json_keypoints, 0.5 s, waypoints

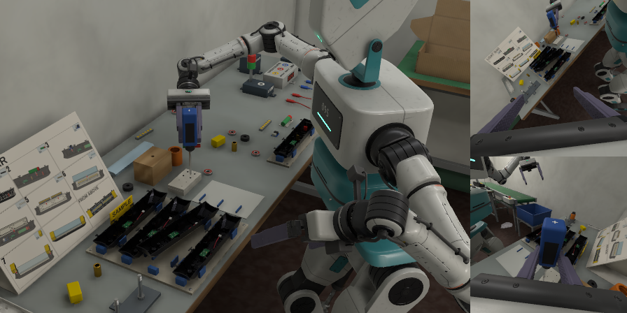R 451 -262 168, 10 89 -44, 99 -11 0, 42. L 350 381 288, 41 -62 -67, -91 -24 -34, 128. Base. Camera 641 1219 1009, -18 -84 -52, -98 20 3
{"right": {"points": [439.1, -369.2, 221.2, 420.5, -258.8, 168.1, 481.9, -265.8, 168.0]}, "left": {"points": [300.8, 455.2, 367.9, 283.0, 363.3, 262.5, 417.6, 398.2, 313.3]}, "base": [0.0, 0.0, 0.000]}

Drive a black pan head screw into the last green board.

{"right": {"points": [438.2, -370.8, 208.8, 424.7, -260.9, 155.8, 476.1, -266.8, 155.7]}, "left": {"points": [300.6, 455.3, 367.7, 282.9, 363.3, 262.3, 417.4, 398.3, 313.1]}, "base": [-0.1, 0.1, 0.000]}
